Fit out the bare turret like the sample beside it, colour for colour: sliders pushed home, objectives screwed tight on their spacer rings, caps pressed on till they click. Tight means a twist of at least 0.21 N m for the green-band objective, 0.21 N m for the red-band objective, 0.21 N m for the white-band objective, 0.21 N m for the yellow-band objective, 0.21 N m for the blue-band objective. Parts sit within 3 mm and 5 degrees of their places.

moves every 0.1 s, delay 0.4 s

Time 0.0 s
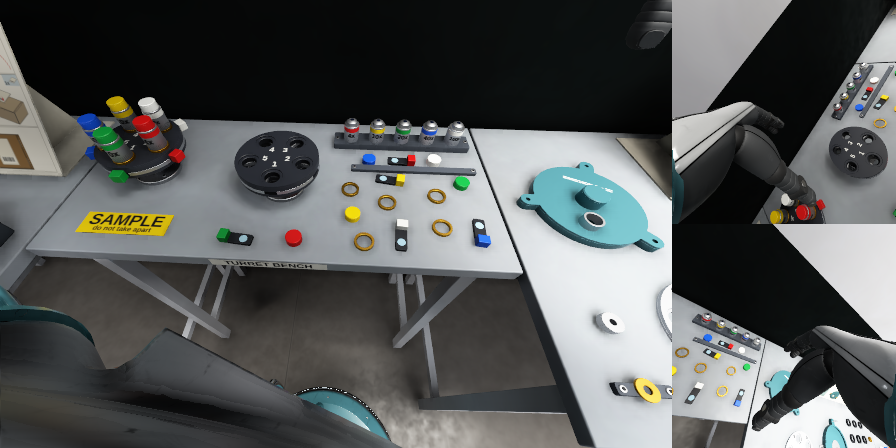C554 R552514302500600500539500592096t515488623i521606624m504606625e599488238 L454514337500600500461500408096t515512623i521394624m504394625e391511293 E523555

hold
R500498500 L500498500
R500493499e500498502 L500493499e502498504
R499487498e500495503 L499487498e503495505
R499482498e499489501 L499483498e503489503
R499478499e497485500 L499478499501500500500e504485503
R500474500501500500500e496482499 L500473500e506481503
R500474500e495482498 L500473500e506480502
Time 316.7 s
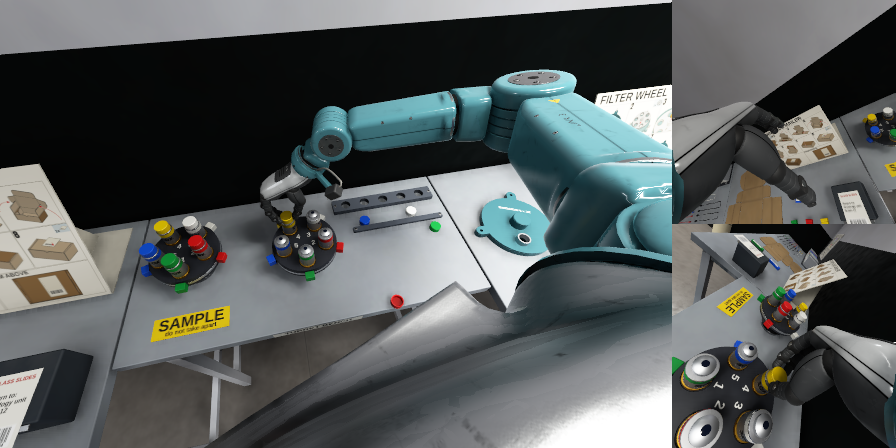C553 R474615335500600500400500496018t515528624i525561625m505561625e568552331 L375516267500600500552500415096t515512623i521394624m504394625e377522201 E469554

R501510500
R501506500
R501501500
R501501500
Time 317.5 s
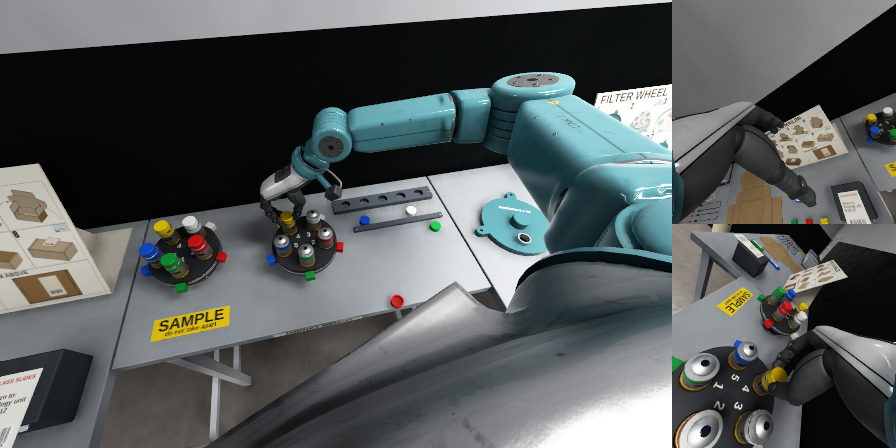C553 R474615335500600500400500496018t515527624i525560625m505561625e568552331 L375516267500600500552500415096t515512623i521394624m504394625e377522201 E469554

R501500500t501509498i499496499m500495498
R501499500t500499500i500501500m500501500
R500498500
R500493500t500499500
R502486501t500499500i500501500m500501500
R512479504t500496499i500505499m500504499
R523477508t500493500i499512500m500510500
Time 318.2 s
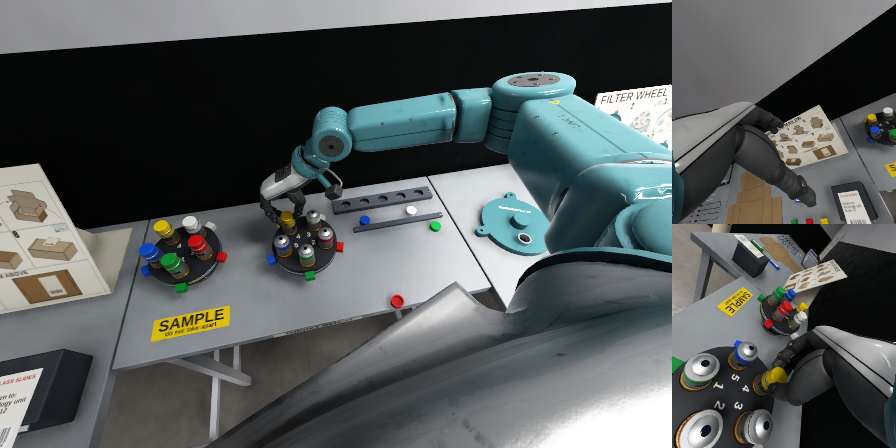C553 R475615335500600500400500496022t515526624i526562626m505563625e569552331 L375516267500600500552500414096t515512623i521394624m504394625e377522201 E469554

R535485512t500495500i499510500m501509500
R544498515
R548507517t501500500i499502500e537495485
R548511517
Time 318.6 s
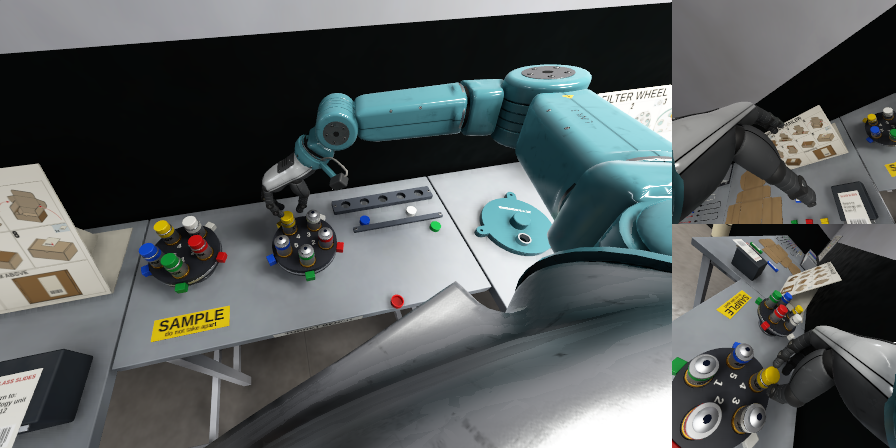C553 R477610335500600500400500497025t514524624i526563625m505564625e571550331 L375516267500600500552500414096t515512623i521394624m504394625e377522201 E469554

R546514517
R546517516
R546518516
R546518516
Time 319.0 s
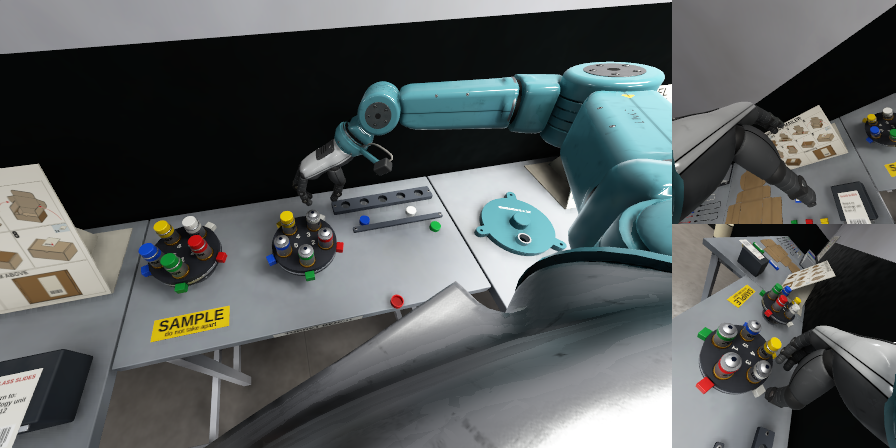C553 R497608342500600500400500496039t515520624i524573625m506573625e586547326 L375516267500600500552500414096t515512623i521394624m504394625e377522201 E469554

R545519515
R544521515
R544522516
R544522516
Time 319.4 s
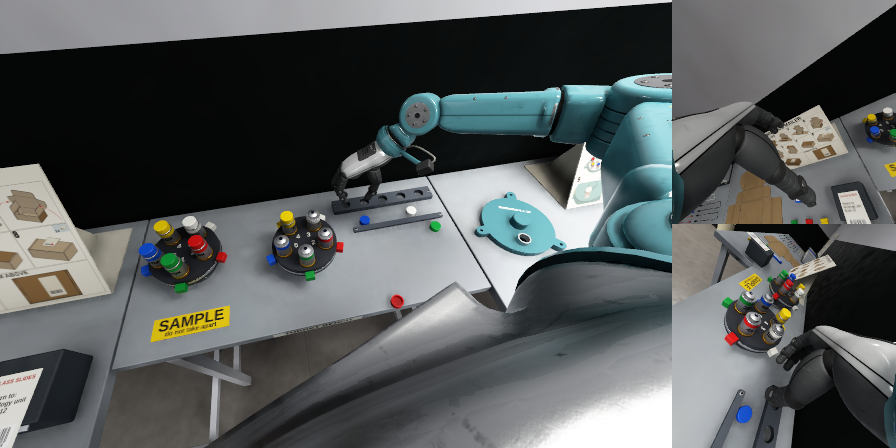C553 R517615349500600500400500496039t515520624i524574625m506573625e598547319 L375516267500600500552500414096t515512623i521394624m504394625e377522201 E469554

R543523515
R541523514
R535521512
R526518509
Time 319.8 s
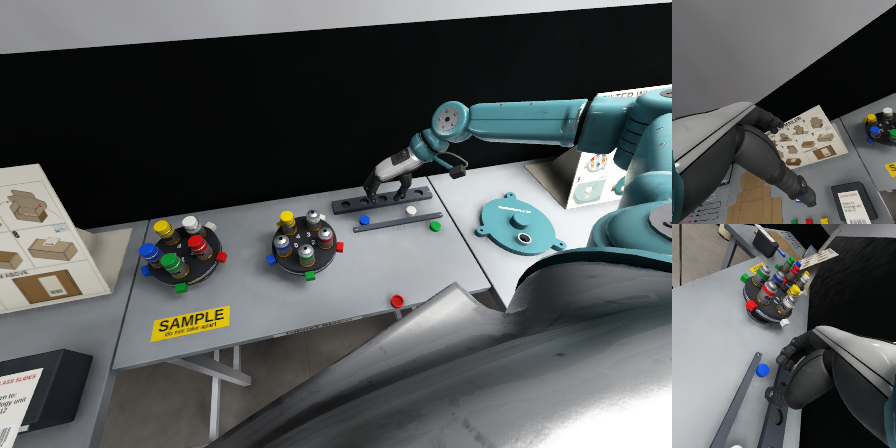C553 R536624356500600500400500497039t515520624i524574625m506573625e604547313 L375516267500600500552500414096t515512623i521394624m504394625e377522201 E469554

R516513506e496502503
R509508504
R504505502
R502504500
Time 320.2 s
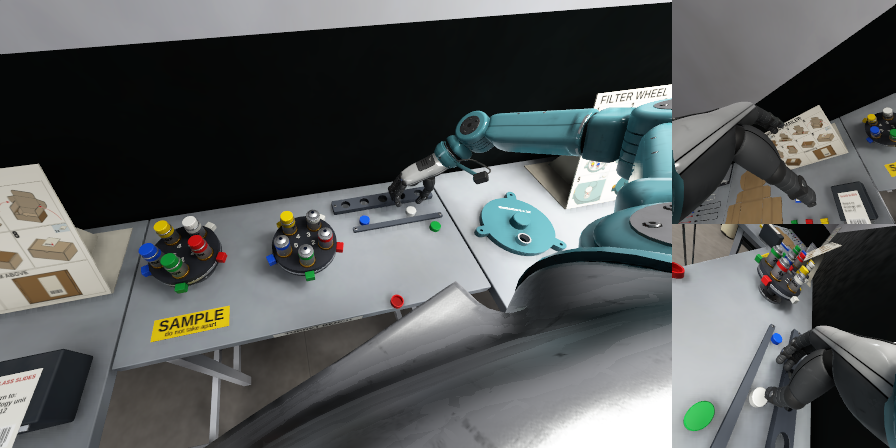C553 R551632361499600500400499496039t515520624i524574625m506573625e606550312 L375516267500600500552500414096t515512623i521394624m504394625e377522201 E469554

hold
hold
hold
hold
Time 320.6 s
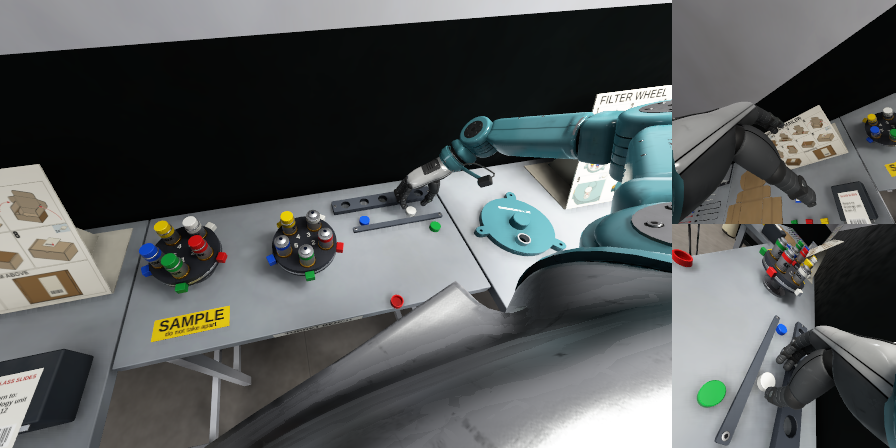C553 R556637363500600500400500496039t515520624i524574625m506573625e604551313 L375516267500600500552500415096t515512623i521394624m504394625e377522201 E469554

hold
R500507499
R500514499t500502501i500497500m500497500
R500517499t500504501i500495500m500495500
R500515500t500504500i500495500
R500509500t500506500i500495500m500495500
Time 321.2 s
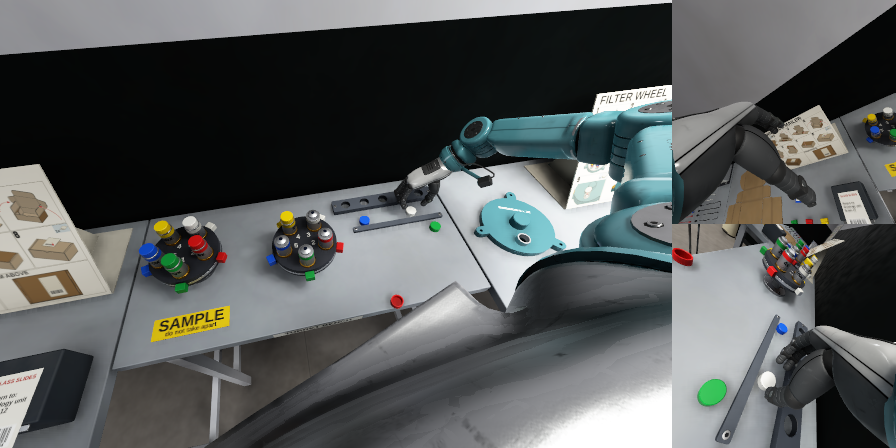C553 R556637363500600500400500496039t515520624i524574625m506573625e604551313 L375516267500600500552500415096t515512623i521394624m504394625e377522201 E469554

Rt500505500i500495500m500495500
Rt500504500i500495500m500495500
R499500500t500505500i500495500m500495500
Rt500500499m501500500
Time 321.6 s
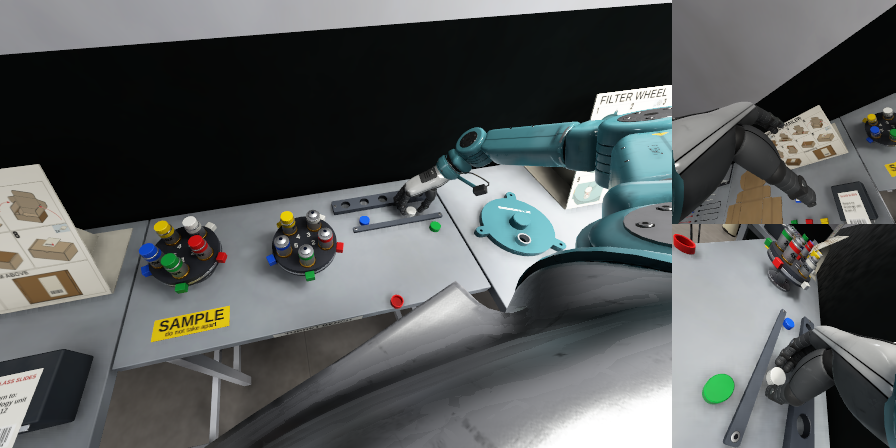C553 R556644363500600500400500496030t515523625i524569625m506569625e602554314 L375516267500600500552500415096t515512623i521394624m504394625e377522201 E469554

Rt500509498i499497499m500497499
Rt501517495i499494498m500493497
Rt502520494i498493497m499491496
Rt501515496i499493498m500493497
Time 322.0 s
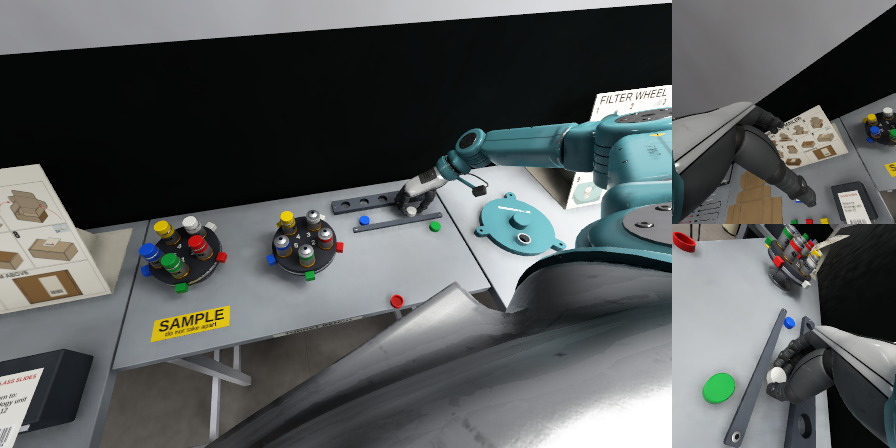C553 R556644363500600500400500496023t515526625i524564626m506564626e602555314 L375516267500600500552500414096t515512623i521394624m504394625e377522201 E469554

hold
R500499500m500492497
R500494500
R498488499500501500500t502515496
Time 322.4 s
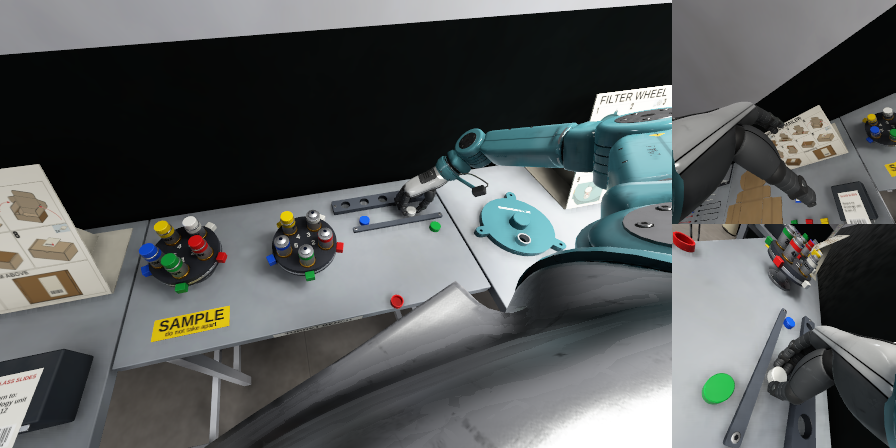C553 R556644363500600500400500496020t515529624i524564625m506564625e602555314 L375516267500600500552500414096t515512623i521394624m504394625e377522201 E469554

R486480495500504500500i498492498
R473474490500506500500t502516495
R463472486500508500500m500491496
R457473484500510500500t502518495i499491497m499490496
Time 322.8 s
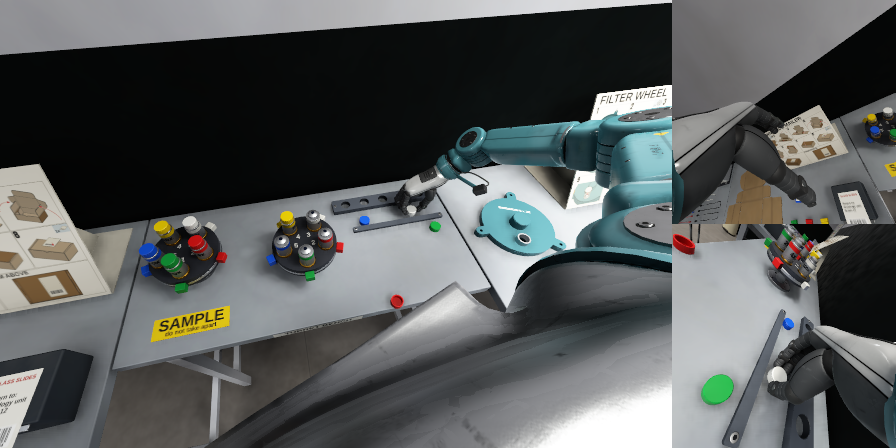C553 R556643363500600500400500497021t515528624i524564625m506565625e602554314 L375516267500600500552500415096t515512623i521394624m504394625e377522201 E469554

R455475483500510500500t502520494i499490496
R454476483499510501500
R454476483499511501500m500490496
R453477483500511501500t501519494
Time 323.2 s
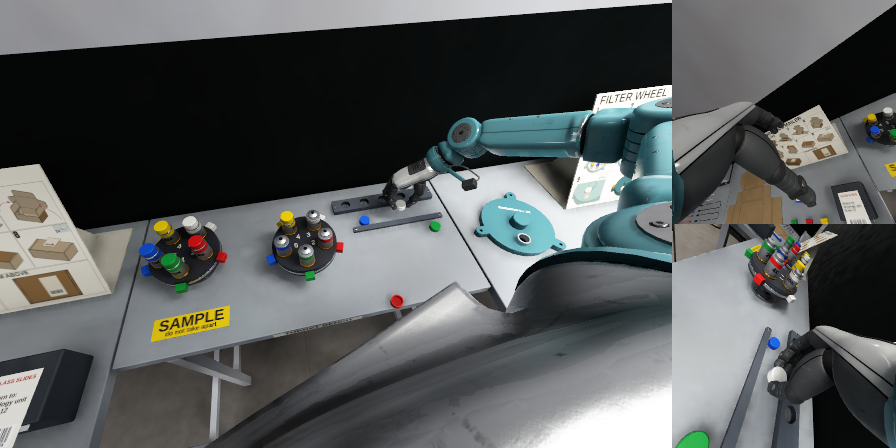C553 R543632358501600500400501507021t516529624i524564626m506564625e606549312 L375516267500600500552500415096t515512623i521394624m504394625e377522201 E469554

R453478483500511501500e484499514
R453479483499511500500e478499518
R453480483499511500500
R453483482500511500500
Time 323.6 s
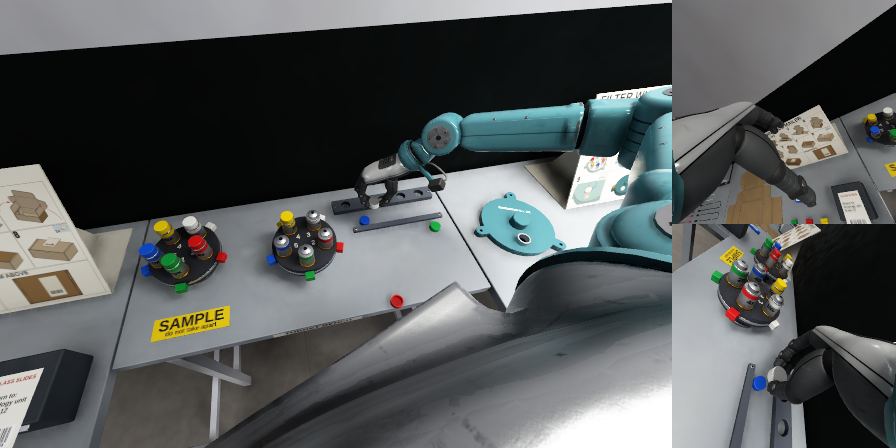C553 R523621351500600500402500522020t516529624i524563625m506564625e605547313 L375516267500600500552500415096t515512623i521394624m504394625e377522201 E469554

R458487484500510501500
R465492487500508501500
R477499492500506500500
R487503495
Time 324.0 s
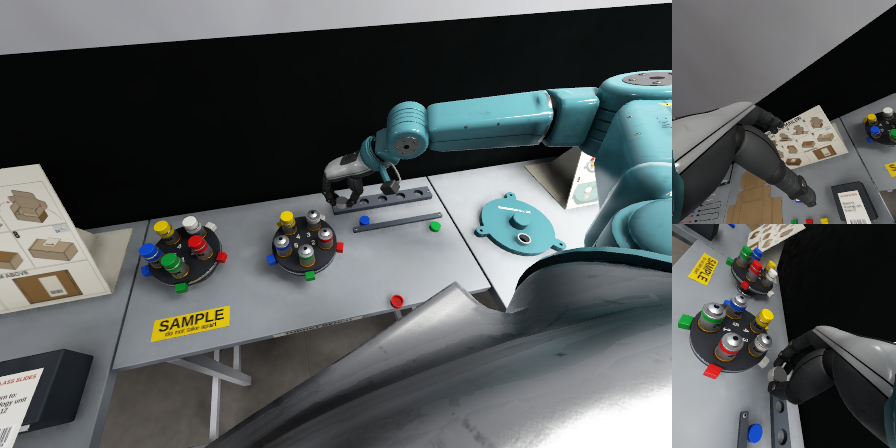C553 R503612343500600500407500537020t515529624i524563625m506564625e596547320 L375516267500600500552500415096t515512623i521394624m504394625e377522201 E469554

R494504498500501500500
R498503499
hold
hold
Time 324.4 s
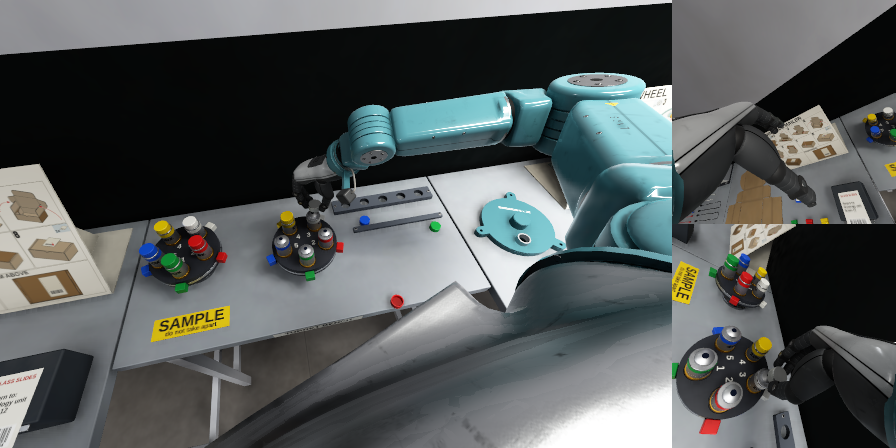C553 R491610339500600500411500546020t515529624i524563625m506564625e585550326 L375516267500600500552500415096t515512623i521394624m504394625e377522201 E469554

hold
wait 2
R500503499501501500500t503529489i497486495m500486493
R500506498502501500500t504533486i497484494m500483492
R500508498t504534486i497483494
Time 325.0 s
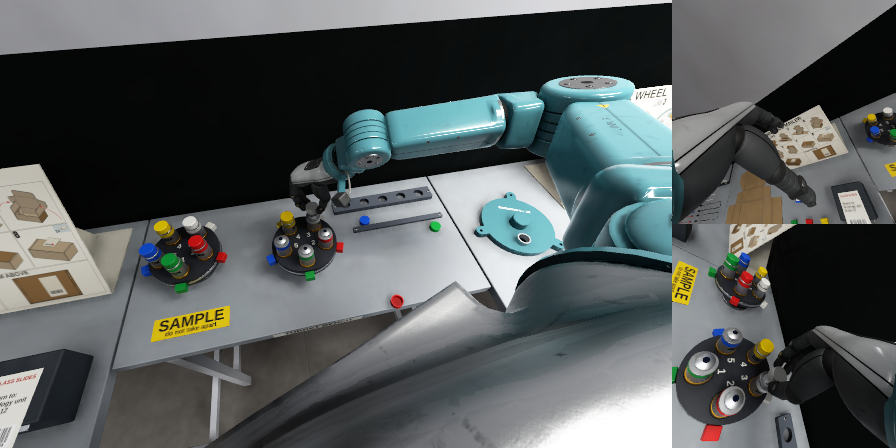C553 R489611338500600500412500547020t515529624i524563625m506564625e583551327 L375516267500600500552500414096t515512623i521394624m504394625e377522201 E469554

R500509500m499483492
R500508501
R500507500
R500506500
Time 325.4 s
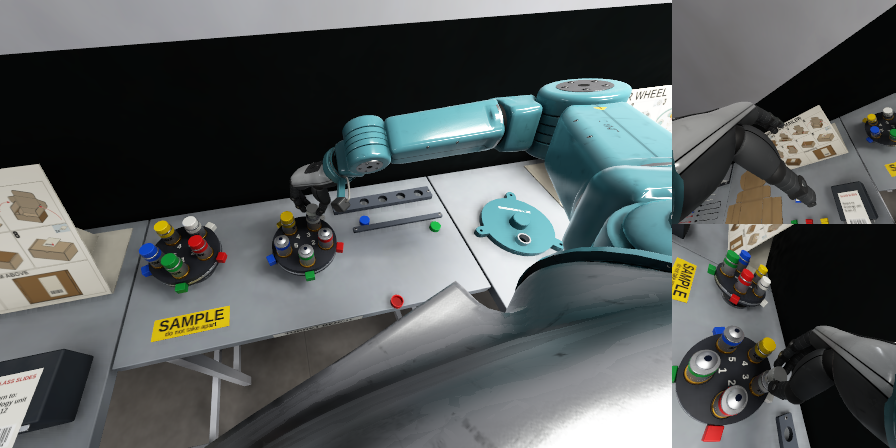C553 R489613338500600502412499548019t515529624i524563625m507564625e583552327 L375516267500600500552500415096t515512623i521394624m504394625e377522201 E469554

R500508500
R500510500
R501511500
R501511500
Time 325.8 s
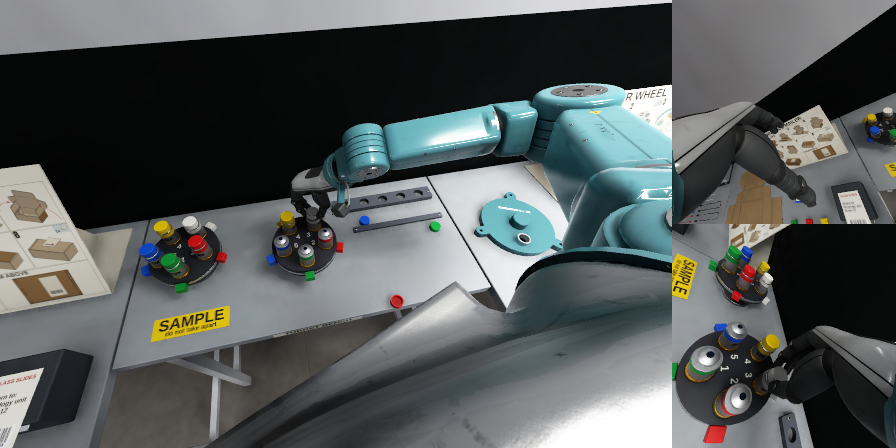C553 R489615338500600502412499547019t515529624i524562625m506563624e582554327 L375516267500600500552500415096t515512623i521394624m504394625e376522201 E469554

R501510500
R501505500
R501501500
R501501500
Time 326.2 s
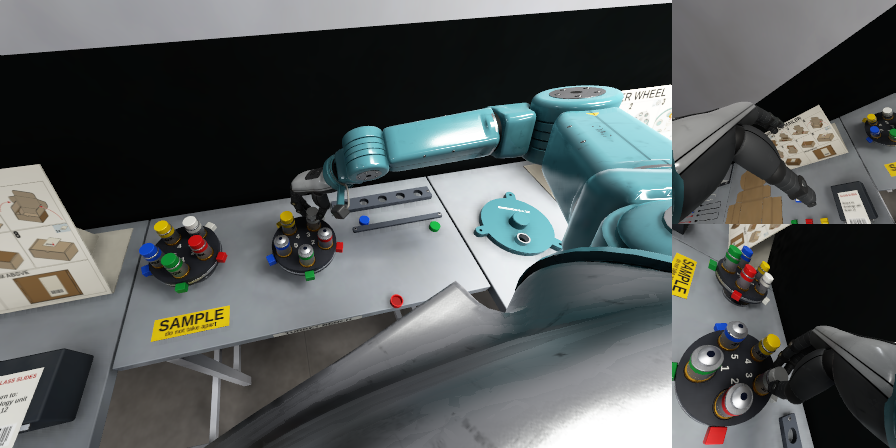C553 R489616338499600503412498547019t515529624i524562624m506563624e582554327 L375516267500600500552500414096t515512623i521394624m504394625e376522201 E469554

hold
hold
R500501500t502518494i498492497m500492497
R500500500t500499500i500499500m500499500
Ri500501500m500501500
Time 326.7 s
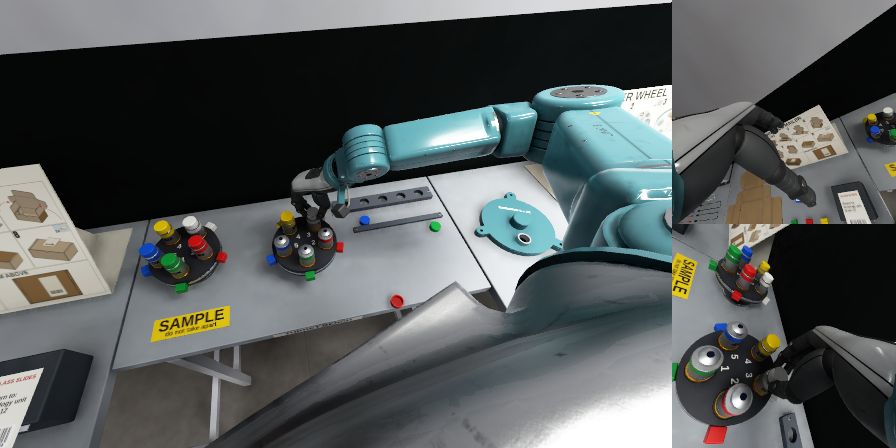C553 R489616338500600502412499547019t515529624i524562625m506563624e582554326 L375516267500600500552500415096t515512623i521394624m504394625e377522201 E469554

R501498500
R501493500t500501500i500501500m500501500
R502486501500499500500t500499500i500501500m500501500
R510479505500496500500t500492500i500507500m500507500
R520479509500491500500i499509500m500508500
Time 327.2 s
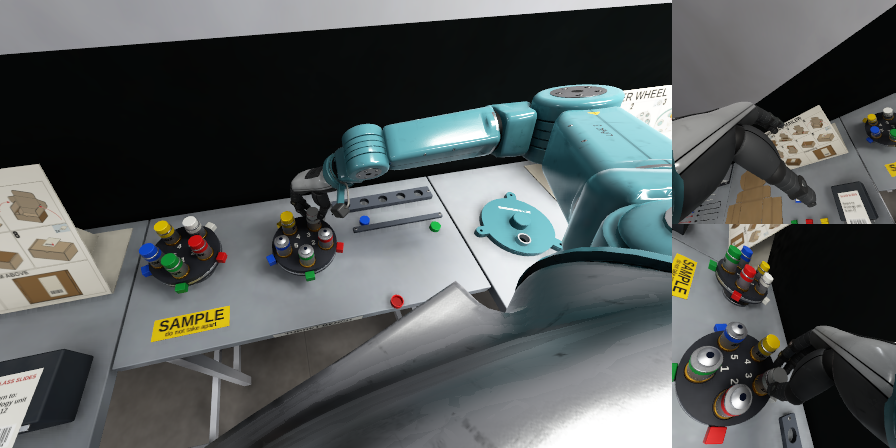C553 R489616338500600502412499547023t515526625i525563625m506565625e582554326 L375516267500600500552500414096t515512623i521394624m504394625e377522201 E469554

R530496515499486500500t500495500i499507500m500506500
R537517519499483500500
R538531520499483500500e520497488
R536535519500484500500
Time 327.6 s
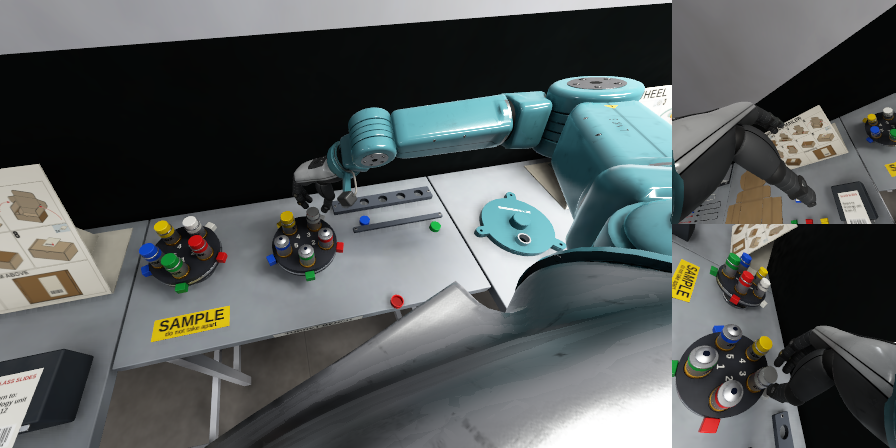C553 R492609339500600502410499544031t515523625i525568625m506569625e585551326 L375516267500600500552500414096t515512623i521394624m504394625e377522201 E469554

R534537518500485500500
R532539516500485500500
R526535513500487500500
R520529509500490499500
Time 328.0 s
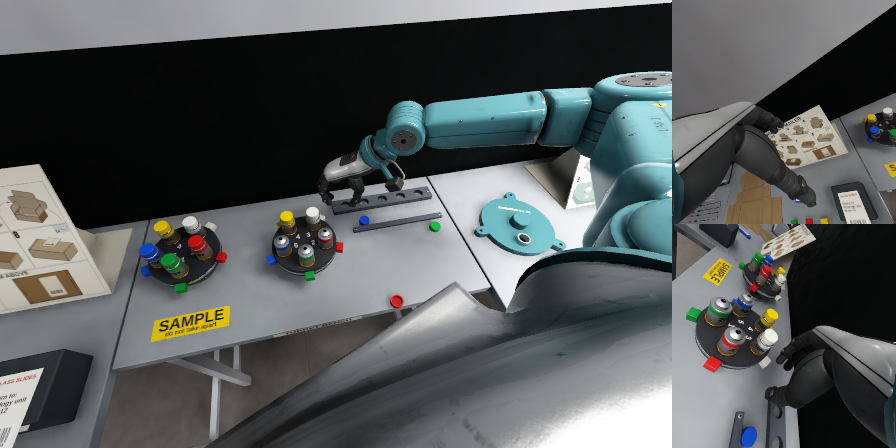C553 R507617347500600500402500521038t515520625i524573625m506573625e595547321 L375516267500600500552500414096t515512623i521394624m504394625e376522201 E469554

R512520506500494499500
R506512503500497500500
R502507501
R501504500
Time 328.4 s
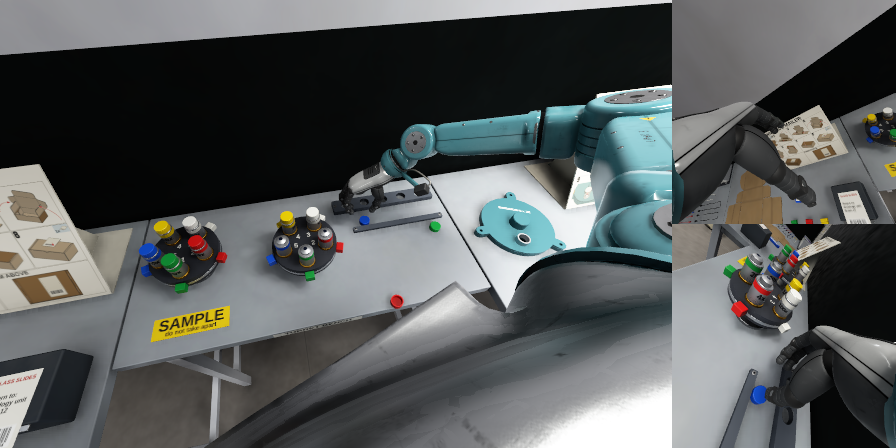C553 R520632353500600500400500502038t515520625i524573625m506573625e596552319 L375516267500600500552500414096t515512623i521394624m504394625e376522200 E469554

hold
hold
R500500500
hold
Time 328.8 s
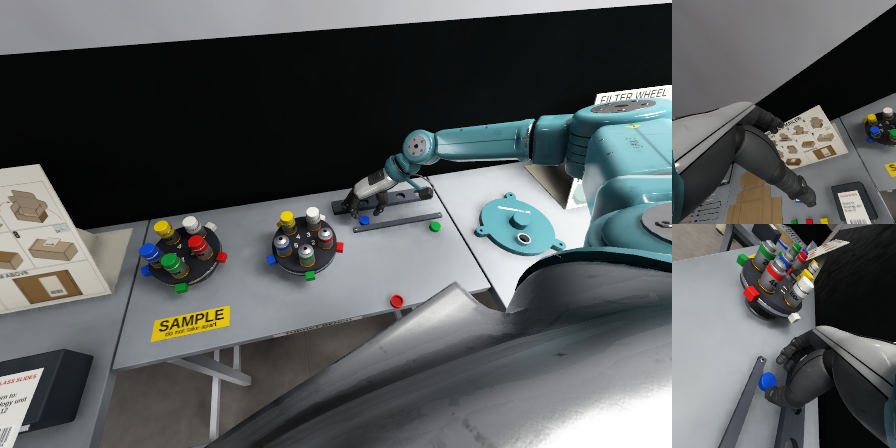C553 R522637354500600500400500497038t515520625i524573625m506573625e595555319 L375516267500600500552500415096t515512623i521394624m504394625e377522201 E469554

hold
R500507500500499500500
R500514501t501504500i500498501m501498501
R500517501t501506500i500496501m501496501
R499515500t500506500i500495500m500496500
R500509499t500505500i500493500m500494500
R500503500t500505500i500493500m500494500
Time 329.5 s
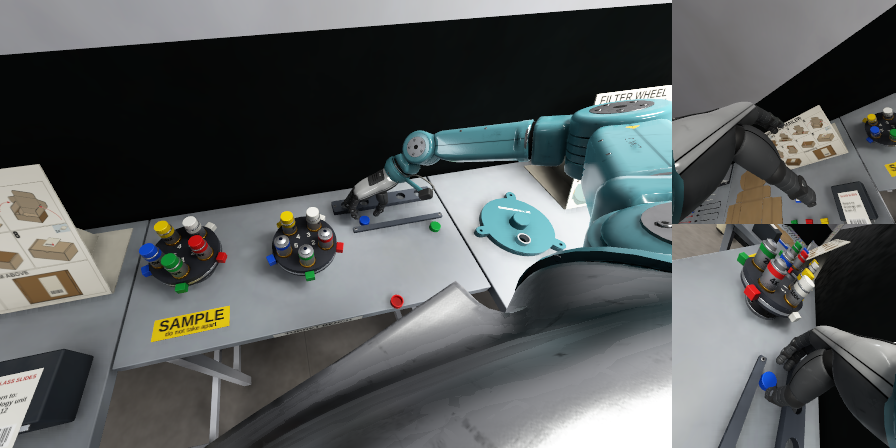C553 R522638354500600500400500497038t515520625i524573625m506573625e595555319 L375516267500600500552500414096t515512623i521394624m504394625e377522201 E469554

Rt500505500i500494500m500495500
R500500500t500500499i500498500
Rt501508497i499495498m500497498
Rt501516495i499492497m500493497
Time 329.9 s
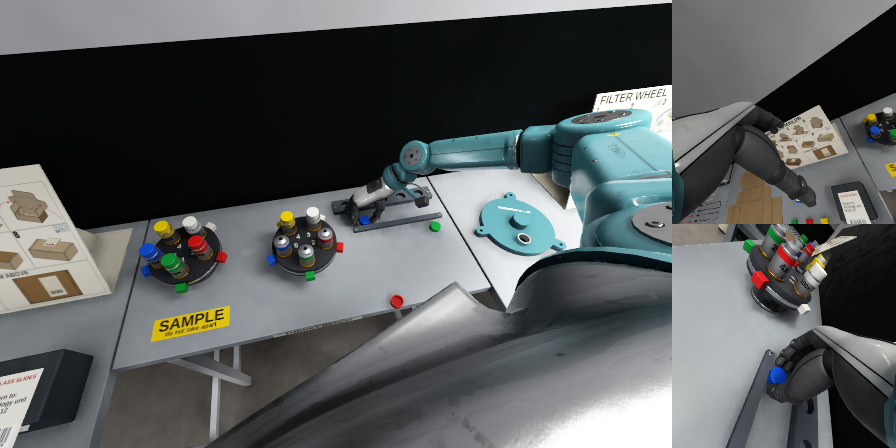C553 R522644354500600500400500496029t515525625i524569626m506569625e593559320 L375516267500600500552500415096t515512623i521394624m504394625e377522200 E469554

Rt502523493i498489496m499491496
Rt502521494
hold
hold
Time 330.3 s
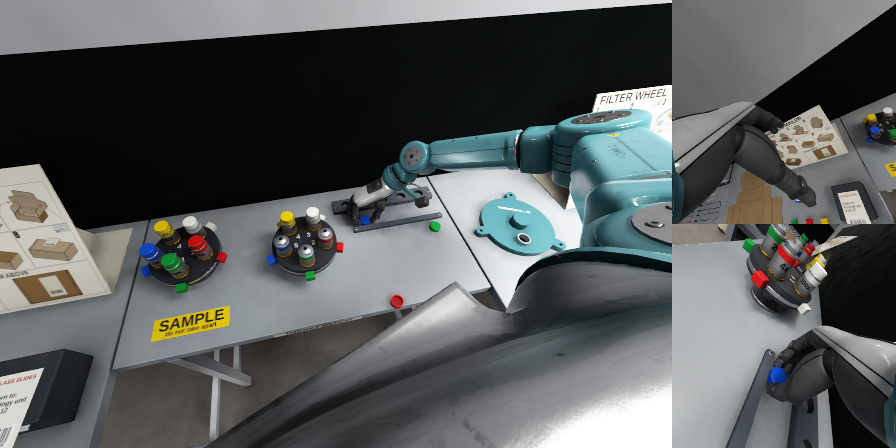C553 R522644354500600500400500496023t515527624i524564626m506565626e593559320 L375516267500600500552500414096t515512623i521394624m504394625e377522201 E469554

R500494500
R500486500
R498473499e507483501
R494461496
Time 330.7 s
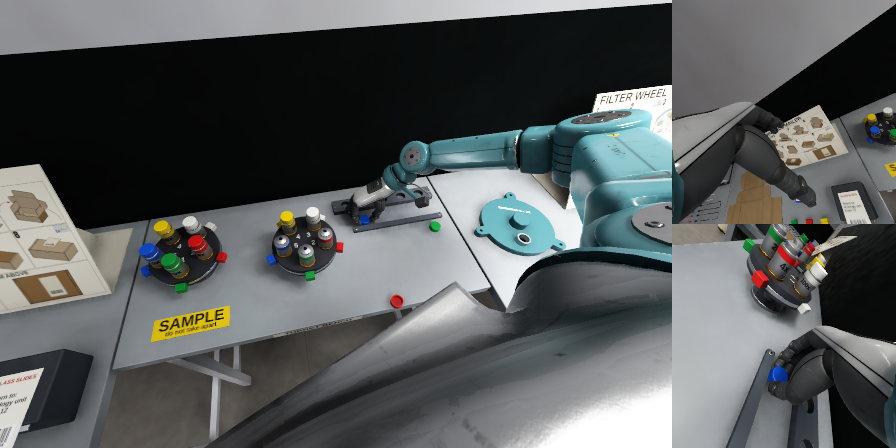C553 R522644354500600500400500496020t515529624i524563625m506564625e593559320 L375516267500600500552500415096t515512623i521394624m504394625e377522201 E469554

R486454491
R479454485
R472459480
R467465477500500499500
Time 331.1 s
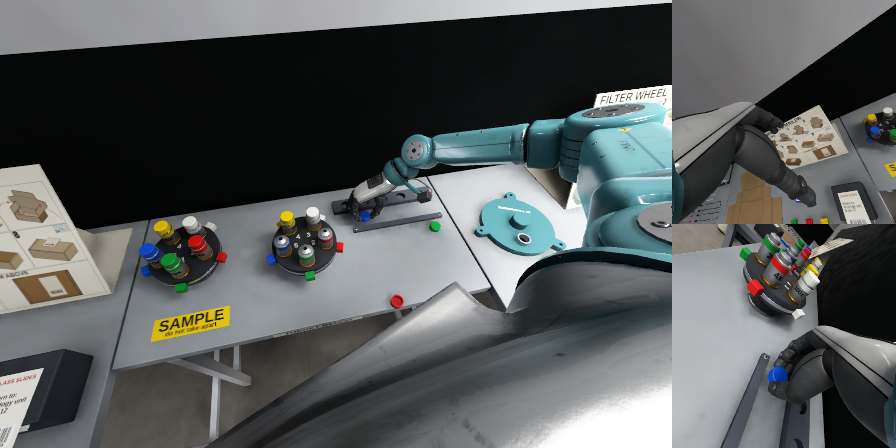C553 R522640354500600500400500497020t515529624i523563625m506564625e594555320 L375516267500600500552500415096t515512623i521394624m504394625e377522201 E469554

R463472474
R460477472
R458483471e475497515
R456488470e470498516
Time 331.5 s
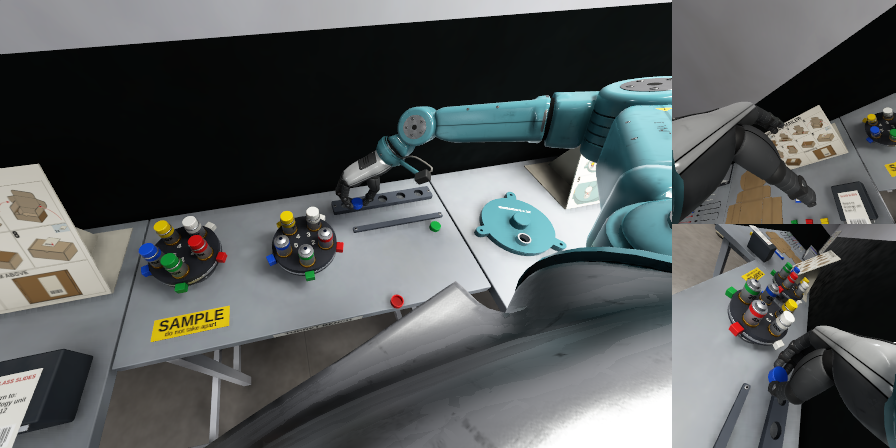C553 R514619348500600500400500497020t515529624i523563625m506564625e597548320 L375516267500600500552500414096t515512623i521394624m504394625e377522201 E469554

R456493469e466503515
R457498469e463505514
R462504473
R470508479
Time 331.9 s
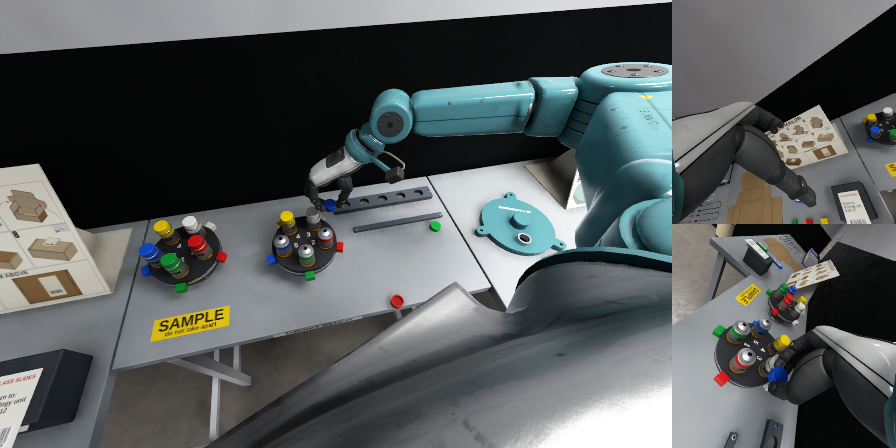C553 R497608337501600501400501497020t515529624i523563625m506564625e589546325 L375516267500600500552500415096t515512623i521394624m504394625e377522201 E469554

R481509487
R491508493
R497506497
R499504499
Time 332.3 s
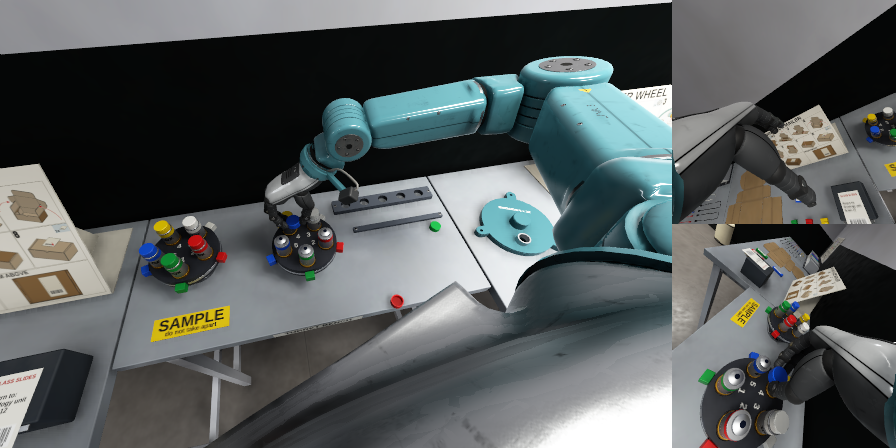C553 R479607324501600500400501497020t515529624i523563625m506564625e573548331 L375516267500600500552500415096t515512623i521394624m504394625e377522201 E469554

R500502500
hold
hold
hold
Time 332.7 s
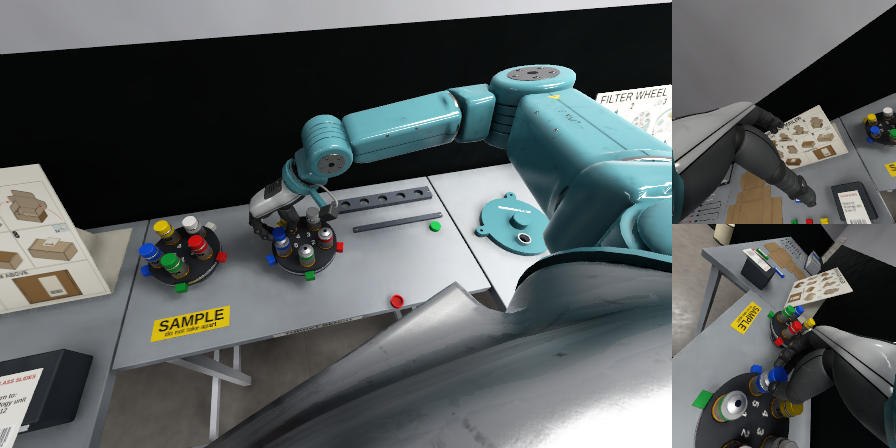C553 R473611320501600500400501497020t515529624i523563625m506564625e567551332 L375516267500600500552500414096t515512623i521394624m504394625e377522201 E469554

hold
R500502500t504529489i498485495m500487495
R501505500500500501500t504533486i498482493m500485493
R501507499t504534485i497481493m500484493
R500508500
R500508500
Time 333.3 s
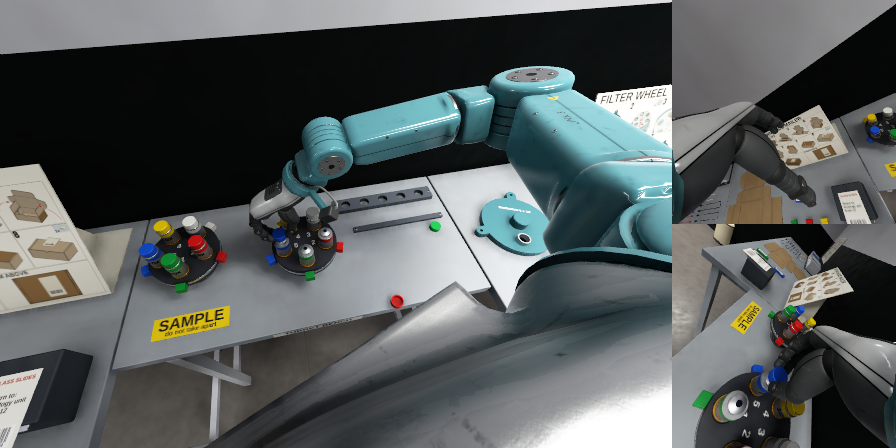C553 R473611320501600500400501497020t515529624i523563625m506564625e567551332 L375516267500600500552500414096t515512623i521394624m504394625e377522201 E469554

R500508500
R500507500
R500507500
R500510500
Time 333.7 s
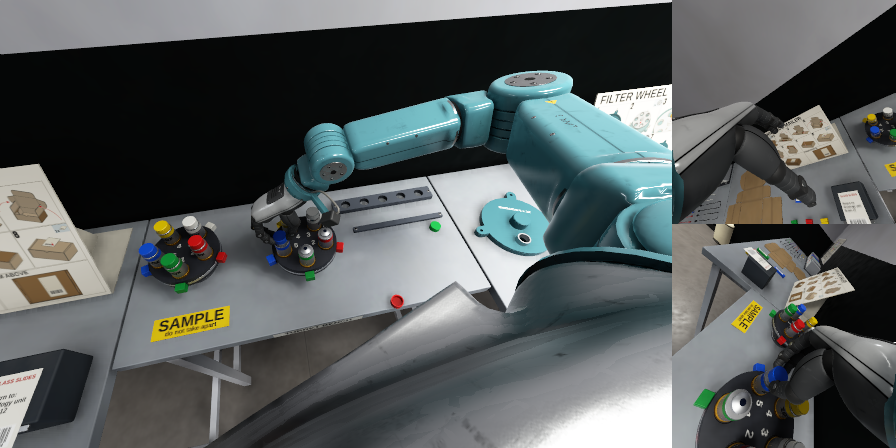C553 R473614320500600500400500497019t514530624i524563625m506564625e568552331 L375516267500600500552500415096t515512623i521394624m504394625e377522201 E469554

R500511500
R500511500
R501510500
R501506500
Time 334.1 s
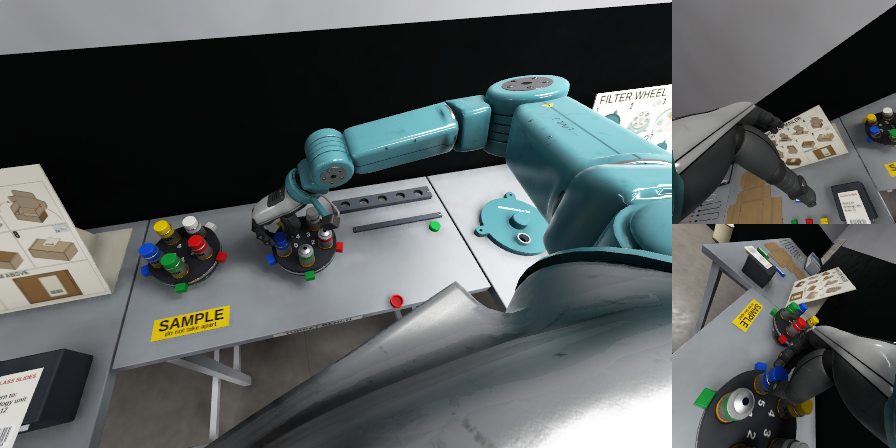C553 R473616320499600500400499497019t514530624i524563625m506564625e567553331 L375516267500600500552500414096t515512623i521394624m504394625e376522201 E469554

R501501500
R501501500
hold
hold
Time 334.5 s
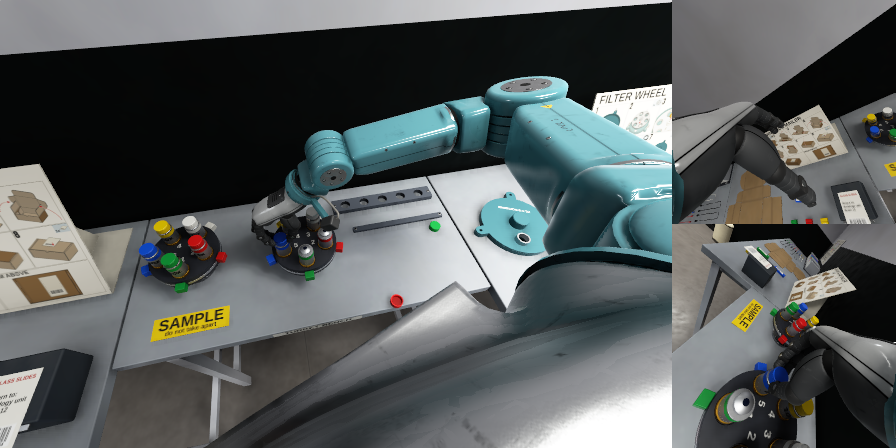C553 R473616320499600501400499497019t514528624i523561625m506563624e567554331 L375516267500600500552500415096t515512623i521394624m504394625e376522201 E469554

R500501500t502518494i499491497m500492497
R500500500t500499500i500499500m500499500
Ri500501500m500501500
R501498500
R501493500t500501500i499501500
R502486501t500499500i499501500m500501500
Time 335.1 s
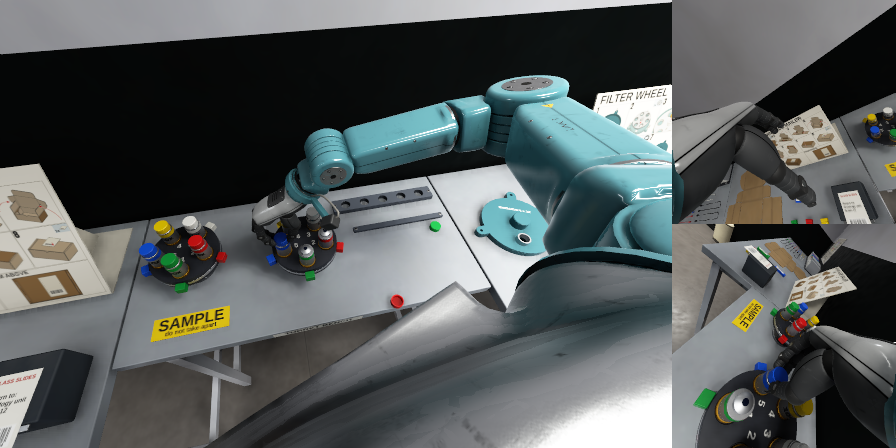C553 R473616320499600500400499497020t514528624i524562625m506564624e568554331 L375516267500600500552500415096t515512623i521394624m504394625e377522201 E469554

R512479504t501493500i500508500m500507500
R525476507i500509499m500508500e526482496
R538484512t501495500i501507500e538483491
R547495514
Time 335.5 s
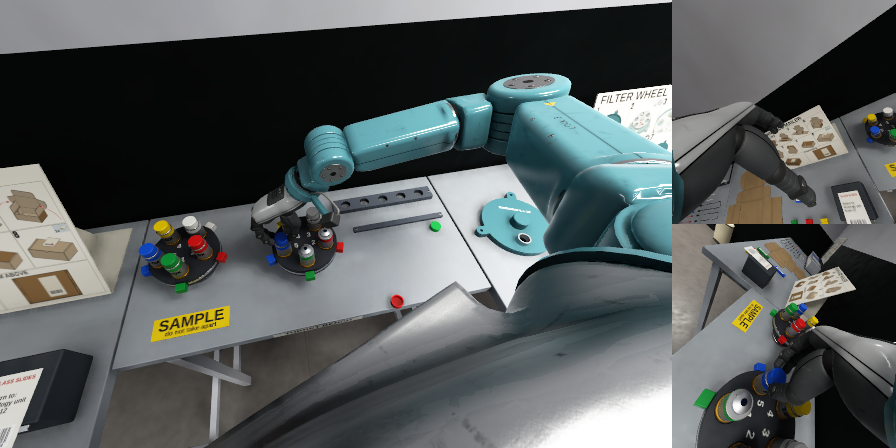C553 R473614320500600500400500497024t514526624i523565626m506566625e568553331 L375516267500600500552500414096t515512623i521394624m504394625e377522201 E469554

R550503515
R550506516
R550510515m500500501
R549512515
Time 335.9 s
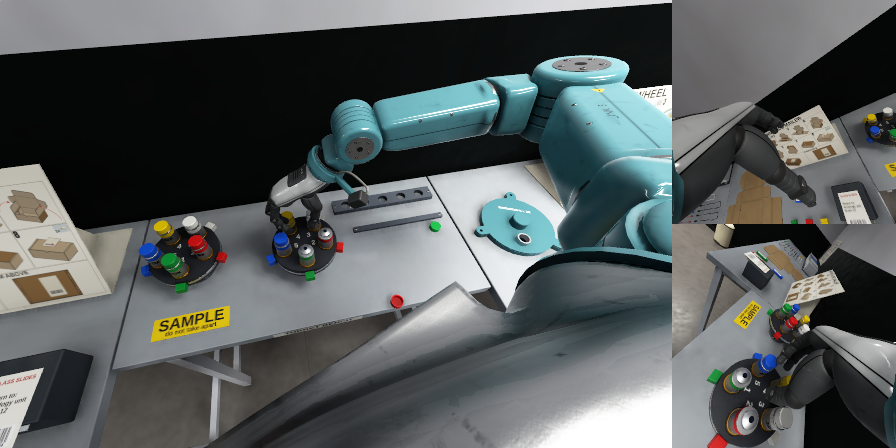C553 R486606324500600500400500497038t515520624i524573625m506573625e578546329 L375516267500600500552500415096t515512623i521394624m504394625e377522201 E469554

R549514516
R549515515
R548516515
R548516515
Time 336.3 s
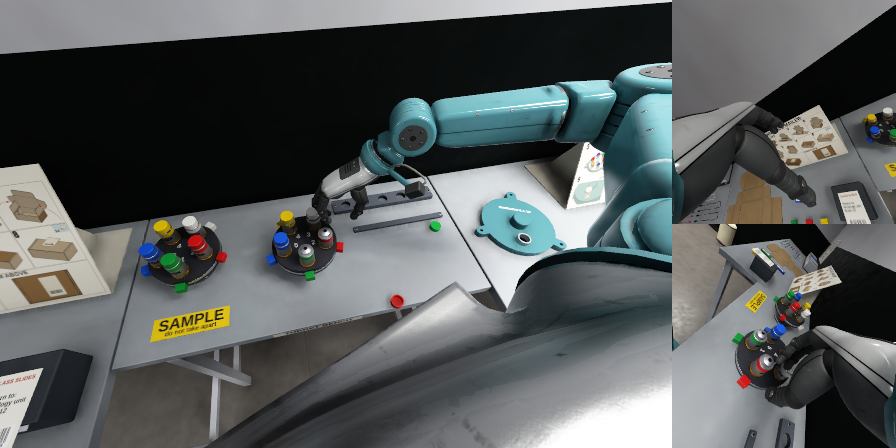C553 R505608329499600500400499497038t515520624i524573626m506574625e598544319 L375516267500600500552500414096t515512623i521394624m504394625e377522201 E469554

R548517515
R548519515
R547520515
R546521514
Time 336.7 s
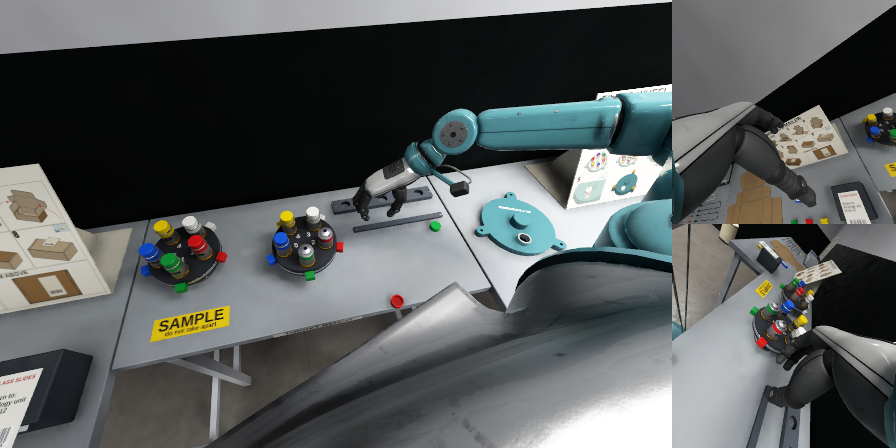C553 R528615337499600500400499497038t515520624i524573626m506573626e610542309 L375516267500600500552500414096t515512623i521394624m504394625e377522201 E469554

R546522514
R544523514
R537522512
R528520509
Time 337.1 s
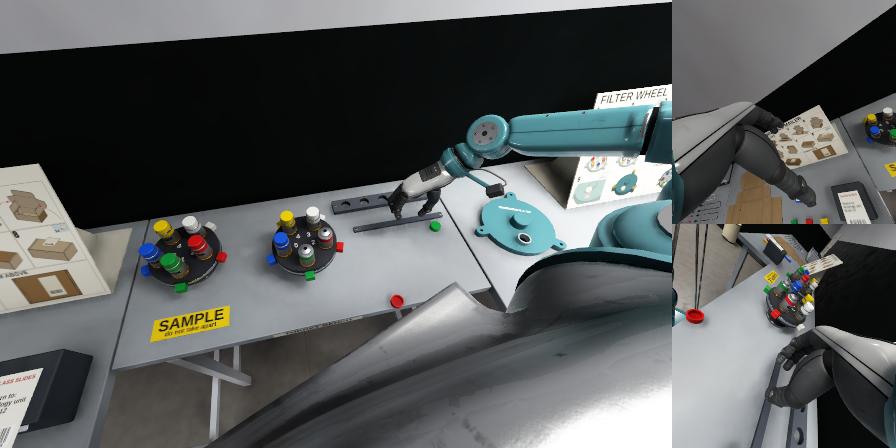C553 R549623343499600500400499497038t515520624i524573626m506573626e615541302 L375516267500600500552500414096t515512623i521394624m504394625e377522201 E469554

R518515506
R509510502
R504506501
R501504501
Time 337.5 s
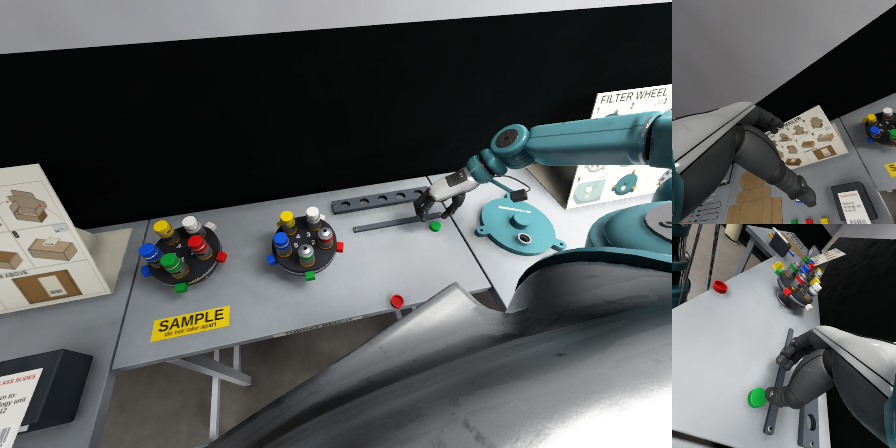C553 R566633348499600500400499497038t515520624i524573626m506573626e615541302 L375516267500600500552500414096t515512623i521394624m504394625e377522201 E469554

R500502500
hold
hold
hold
